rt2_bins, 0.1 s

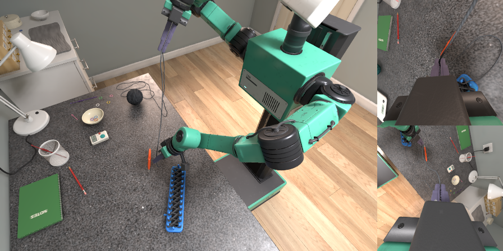R 406 -231 462, 47 -8 -88, 73 -52 44, 2. L 556 -70 85, 46 -37 -81, -89 -26 -38, 2. Camera 642 366 829, -31 -55 -78, -87 50 -1

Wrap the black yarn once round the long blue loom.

0 126 134 114 130 133 125 255 138 144 125 139 125 124 255
